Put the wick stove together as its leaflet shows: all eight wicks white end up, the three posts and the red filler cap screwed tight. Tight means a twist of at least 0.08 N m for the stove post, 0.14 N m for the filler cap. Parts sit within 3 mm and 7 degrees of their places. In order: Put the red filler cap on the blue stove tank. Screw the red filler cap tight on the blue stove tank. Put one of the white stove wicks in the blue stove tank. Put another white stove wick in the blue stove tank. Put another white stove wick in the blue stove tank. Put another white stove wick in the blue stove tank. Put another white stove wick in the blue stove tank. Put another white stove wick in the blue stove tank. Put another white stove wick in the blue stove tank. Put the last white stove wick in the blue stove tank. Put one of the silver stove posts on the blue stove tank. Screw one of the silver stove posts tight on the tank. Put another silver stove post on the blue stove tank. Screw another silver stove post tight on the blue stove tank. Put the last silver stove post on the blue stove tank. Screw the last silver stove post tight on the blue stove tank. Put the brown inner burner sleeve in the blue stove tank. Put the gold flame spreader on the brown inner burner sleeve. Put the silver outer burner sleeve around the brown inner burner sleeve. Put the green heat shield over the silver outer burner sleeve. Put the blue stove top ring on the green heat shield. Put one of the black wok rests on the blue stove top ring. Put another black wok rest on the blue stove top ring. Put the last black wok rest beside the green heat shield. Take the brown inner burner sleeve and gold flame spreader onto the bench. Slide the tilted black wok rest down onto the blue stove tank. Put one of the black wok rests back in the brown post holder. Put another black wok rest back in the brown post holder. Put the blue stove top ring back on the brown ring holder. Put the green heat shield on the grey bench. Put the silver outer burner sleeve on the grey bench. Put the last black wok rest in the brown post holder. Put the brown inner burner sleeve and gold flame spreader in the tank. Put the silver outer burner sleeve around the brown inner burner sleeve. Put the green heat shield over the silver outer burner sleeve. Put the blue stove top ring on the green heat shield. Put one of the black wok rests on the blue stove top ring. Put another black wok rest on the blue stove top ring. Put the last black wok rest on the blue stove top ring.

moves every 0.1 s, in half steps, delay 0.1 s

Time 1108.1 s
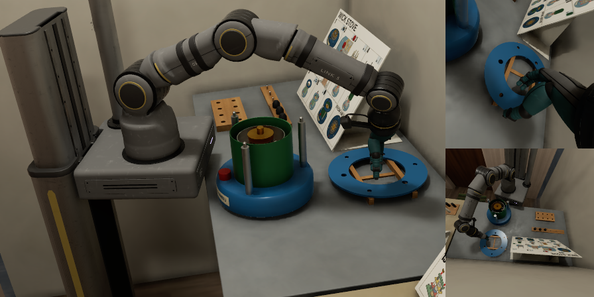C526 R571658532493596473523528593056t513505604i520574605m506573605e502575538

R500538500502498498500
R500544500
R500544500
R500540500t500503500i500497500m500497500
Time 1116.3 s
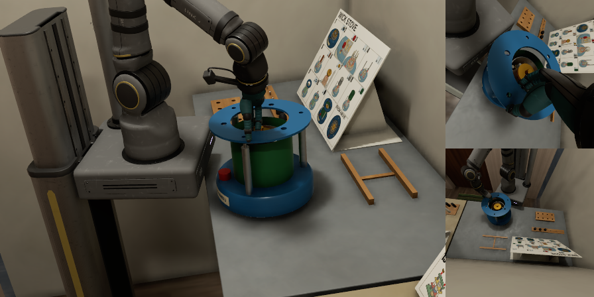C526 R504626526490594468522533592032t513514604i519562605m505557605e447539554

R500508500
R500510500
R502510500
R502508500
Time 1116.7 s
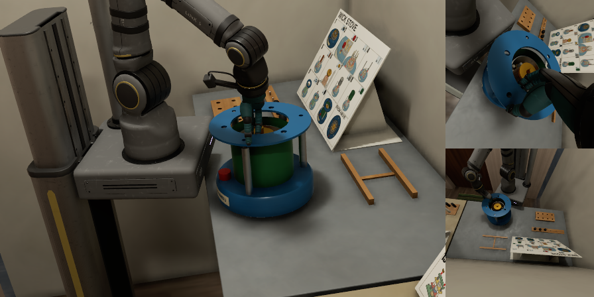C526 R504628526490594468522533592032t513514604i519562605m505557605e448539553

R502506500
R500504500
Rt503513498m500495498
hold
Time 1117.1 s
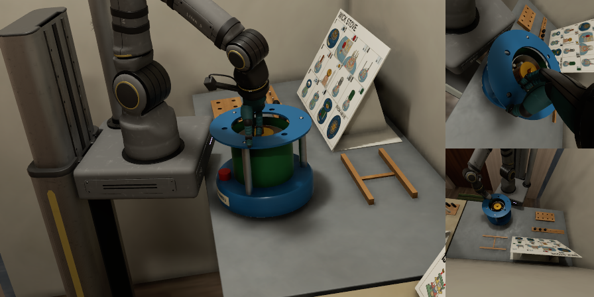C526 R504630526490594468523533592032t513514604i519561605m505557605e448539553

R500502498500500500500
hold
hold
R500502498500500500500t501510499i500496500m500496499
